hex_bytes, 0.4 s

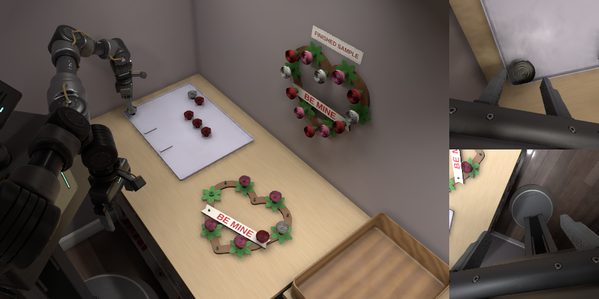R -273 772 548, 0 100 0, -22 0 -98, 110. L -453 1119 1366, 0 100 0, 16 0 -99, 55. Base. Camera 1190, -1 72 69, 100 2 0

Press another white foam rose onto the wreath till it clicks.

8008008008008008000007F37FD816800800800812800800800
